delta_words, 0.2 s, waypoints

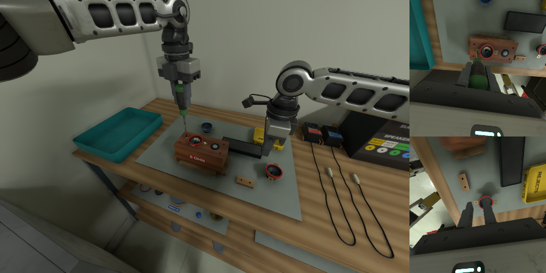R 189 300 299, 1 100 0, 36 -1 93, 22. L -70 192 402, 1 100 1, 87 0 -49, 29. Base. Head 0 40. Camera 1295, 0 64 77, 100 0 0

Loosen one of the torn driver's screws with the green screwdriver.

R right 0 L down 5 near 1 tipnear 1 ccw 31 close 29 B500500500
